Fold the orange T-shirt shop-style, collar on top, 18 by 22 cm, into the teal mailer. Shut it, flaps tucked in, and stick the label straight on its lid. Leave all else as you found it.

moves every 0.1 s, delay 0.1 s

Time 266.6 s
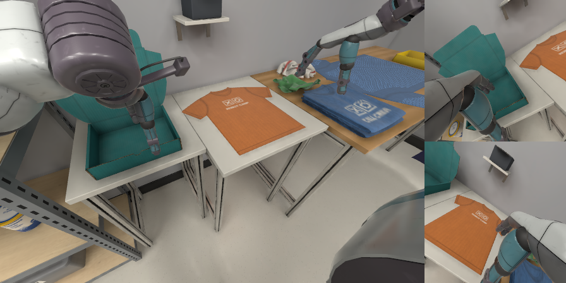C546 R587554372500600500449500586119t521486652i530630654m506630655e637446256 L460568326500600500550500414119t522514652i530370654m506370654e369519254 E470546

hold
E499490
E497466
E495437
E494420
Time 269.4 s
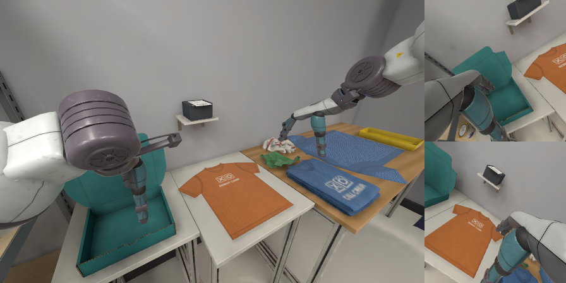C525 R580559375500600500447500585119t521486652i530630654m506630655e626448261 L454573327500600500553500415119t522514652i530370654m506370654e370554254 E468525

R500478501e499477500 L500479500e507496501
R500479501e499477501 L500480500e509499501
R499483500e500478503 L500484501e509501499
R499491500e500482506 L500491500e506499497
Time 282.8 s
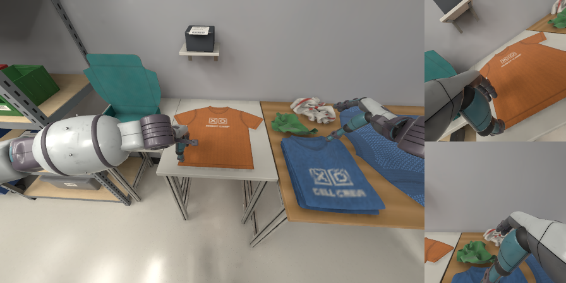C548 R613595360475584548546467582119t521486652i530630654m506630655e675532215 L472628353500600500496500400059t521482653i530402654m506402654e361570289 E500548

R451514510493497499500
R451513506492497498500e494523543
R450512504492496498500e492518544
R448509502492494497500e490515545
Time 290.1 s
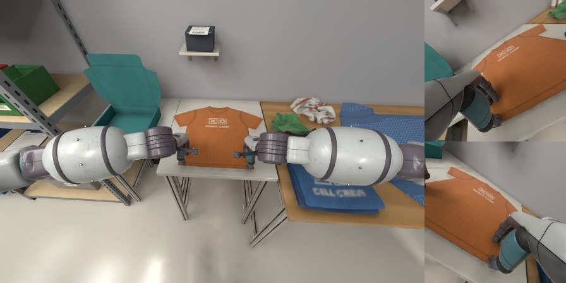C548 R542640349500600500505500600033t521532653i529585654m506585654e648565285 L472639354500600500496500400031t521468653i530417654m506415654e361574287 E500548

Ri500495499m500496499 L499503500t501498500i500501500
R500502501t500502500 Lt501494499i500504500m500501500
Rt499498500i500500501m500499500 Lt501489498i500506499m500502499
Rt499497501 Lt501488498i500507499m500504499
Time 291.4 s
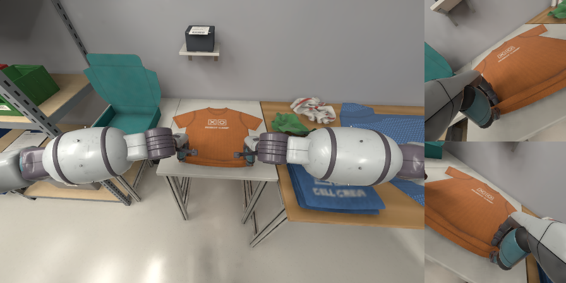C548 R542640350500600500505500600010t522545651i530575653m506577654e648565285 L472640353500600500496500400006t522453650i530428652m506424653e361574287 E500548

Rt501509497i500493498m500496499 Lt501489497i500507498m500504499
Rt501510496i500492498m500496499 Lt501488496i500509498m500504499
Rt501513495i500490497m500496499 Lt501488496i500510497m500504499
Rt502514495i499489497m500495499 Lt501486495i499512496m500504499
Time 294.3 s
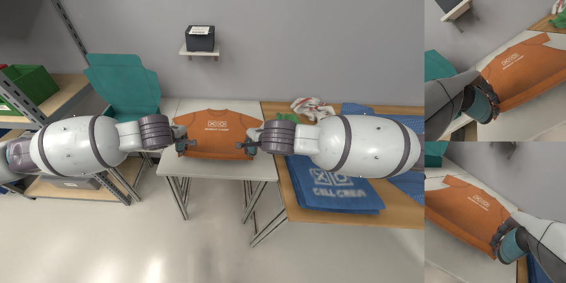C549 R542627349500600500505500600000t520557650i532568654m506563651e650558285 L472627353500600500496500400000t522447651i530431654m506433653e360569288 E500548

R498459497e502483502 L500459498
R499457497e502481502 L499456497t503479491
R499454497e501479503 L499454496
R499452496e501478503 L499453496
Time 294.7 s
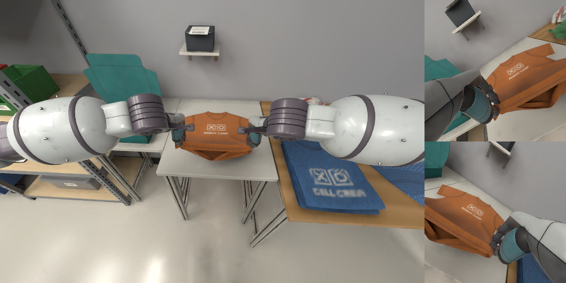C548 R541611348500600500505500600000t520558649i531567654m505564652e650551286 L471611352500600500496500400000t522447651i530431654m506434653e359561289 E500548

R499451495e500478503 L499451496
R498452495e501477503 L499451496
R498454495e499478504 L499452496m501506497
R498455496e498478504 L499454496
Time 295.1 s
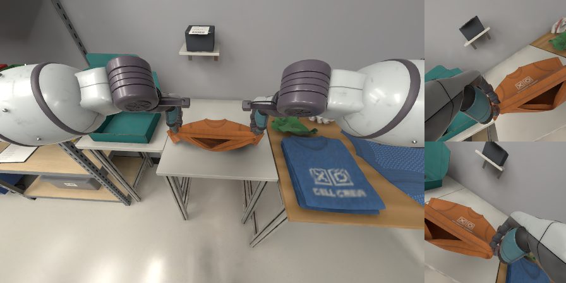C548 R541591346500600500505500600000t520558649i531567654m505564652e651542286 L471591350500600500496500400000t522447651i530431654m506434653e358552291 E500548

R499457496 L499457496
R499460496 L499461496i499518492
R499464495 L499464495
R499465495 L499464495
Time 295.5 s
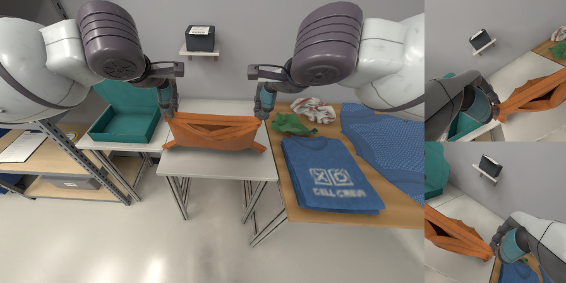C548 R540573345500600500505500600000t520558649i531567654m505564652e650534288 L470573349500600500496500400000t522447651i530431654m506434653e359544293 E500548

R499465494e497481502 L499464495e501480503
R498463494e498480502 L499463494
R498463493e496481503 L499462493
R498464493e496482503 L499463493
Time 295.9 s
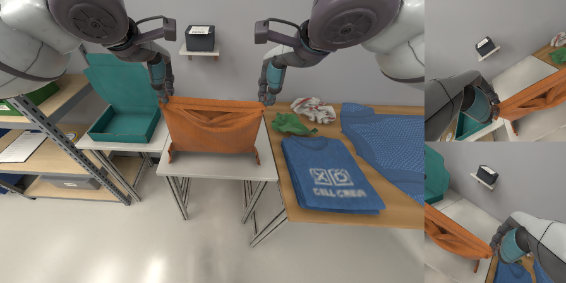C549 R540558342500600500505500600000t520558649i531567654m505564652e649526288 L470558346500600500496500400000t522447651i531431654m506434653e360536294 E500548

R498465494 L499465494
R499467494 L498467494
R499470494 L498470494
R499472494 L499472494
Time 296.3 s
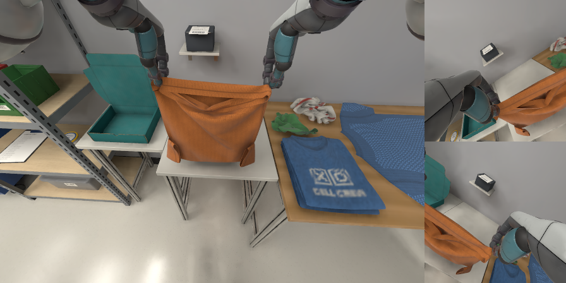C548 R539544340500600500505500600000t520558649i531567654m505564652e647519290 L469543344500600500496500400000t522447651i531431654m506434653e361529296 E500548

R499476495 L500476495e502485501
R499481496 L500480496e499481497
R499487497 L499487497e496482494
R500491498 L499491498e497487495
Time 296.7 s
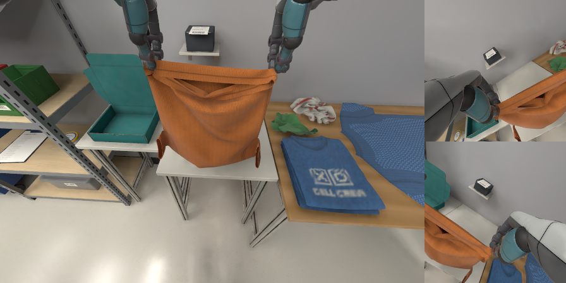C548 R539534338500600500505500600000t520558649i531567654m505564652e645515290 L469533341500600500496500400000t522447651i531431654m506434653e362523296 E500548

L500495499500500499500e498494497
Le499497497
hold
hold
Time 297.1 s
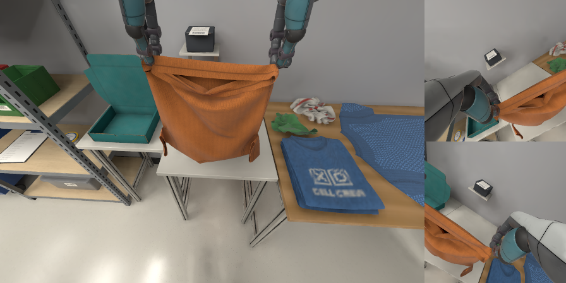C548 R539532337500600500505500600000t520558649i531567654m505564652e645514291 L469531341500600500496500400000t522447651i531431654m506434653e361519294 E500548

hold
hold
hold
hold
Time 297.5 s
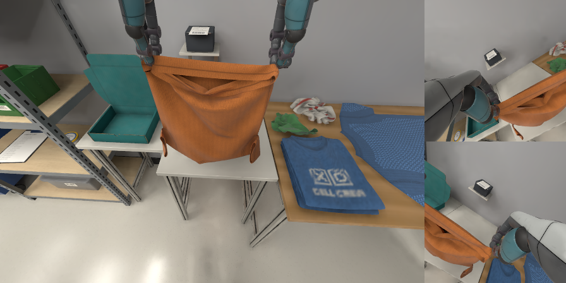C548 R539532337500600500505500600000t520558649i531567654m505564652e645514291 L469531341500600500496500400000t522447651i531431654m506434653e361519294 E500548

hold
hold
hold
hold
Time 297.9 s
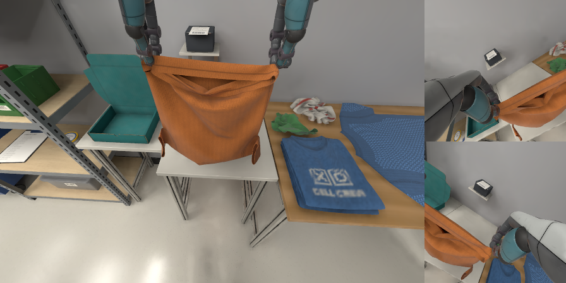C549 R539532337500600500505500600000t520558649i531567654m505564652e645514291 L469531341500600500496500400000t522447651i531431654m506434653e361519294 E500548

hold
hold
hold
hold
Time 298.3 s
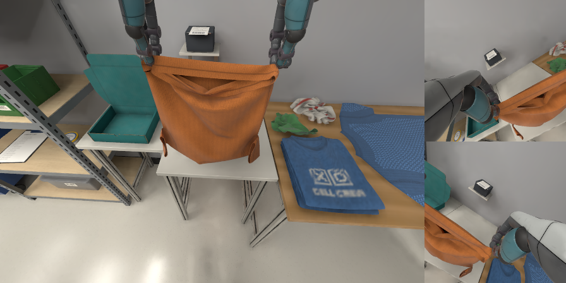C548 R539532337500600500505500600000t520558649i531567654m505564652e645514291 L469531341500600500496500400000t522447651i531431654m506434653e361519294 E500548

hold
hold
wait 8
R499500497 L500501497499500500500
R499501493499499500500 L499502494
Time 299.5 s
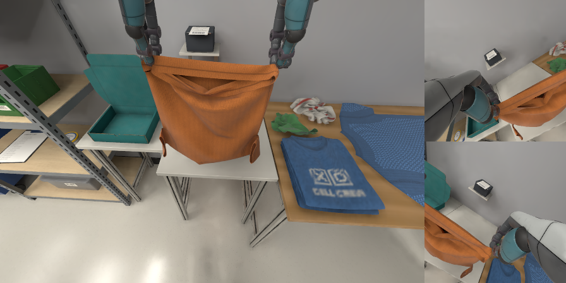C548 R539532337500600500505500600000t520558649i531567654m505564652e645514291 L469531341500600500496500400000t522447651i531431654m506434653e361519294 E500548

R499503488497499500500 L499503488497500500500
R499504484496500500500 L499503484496500500500
R498505481495500500500 L499504481495500501500
R498506479495500500500e502497497 L498506479495500501500e495491493
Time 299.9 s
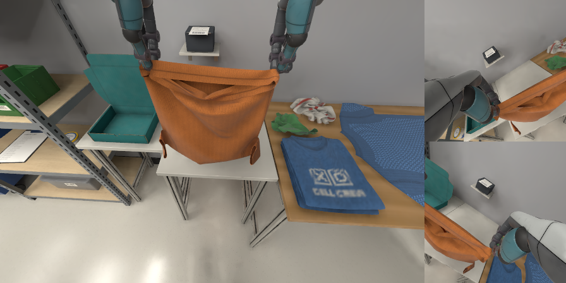C548 R538533333500600497504503600000t520558649i531567654m505564652e645514290 L468532336500600497496497400000t522447651i531431654m506434653e361519293 E500548

R499508480494500500500e502496496 L498507480495500500500e493486488
R499508481495500500500e503493494 L498507482495500500500e493490489
R499508486495500501500e503493493 L499508486495500500500
R499510491496500501500e504495493 L499510491496500500500
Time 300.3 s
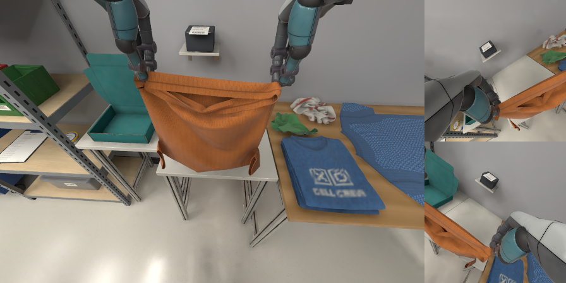C548 R537536324500599490504510599000t520558649i531567654m505564652e646512289 L467535328500600490496490401000t522447651i531431654m506434653e358515290 E500548

R500513497497500500500e503499496 L500513497497500500500
R500518500498500500500 L500518500497500500500
R500523502498500500500 L500523502
R500527502498500500500 L500527502498500500500
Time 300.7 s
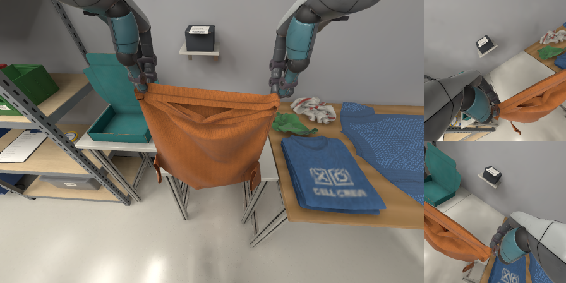C548 R537541321500599485504515599000t520558649i531567654m505564652e647511287 L467540325499599485496485401000t522447651i531431654m506434653e357517289 E500548

R500529502 L501530502
R500529502499500500500 L500529502499500500500e496512497
R501525502 L500525502
R501519503 L500520503
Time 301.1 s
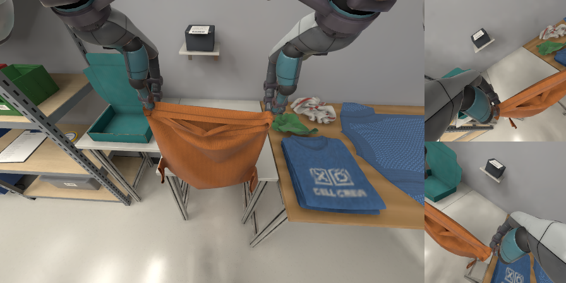C549 R537553322500599483504517598000t520558649i531567654m505564652e648517287 L467552326499599483496483402000t522447651i531431654m506434653e356523289 E500548

R501515507 L500516506
R500509512501500500500 L500509512501500500500
R500507520502500500500 L501506520502500500500
R501506527503500500500 L501505527503500500500
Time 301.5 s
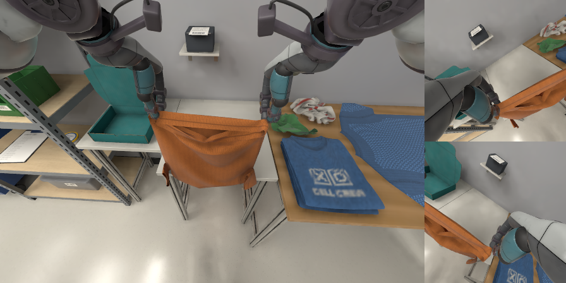C548 R538560325500599483504517598000t520558649i531567654m505564652e649521288 L467559329499599483496483402000t522447651i531431654m506434653e356527289 E500548

R502505533504500500500 L501505533504500500500
R502504535505500500500e498504503 L501505536504500500500e505504507
R502505536505500500500e497503504 L501506536504500500500e506502507
R502506536504500500500e497506505 L501506536505500500500
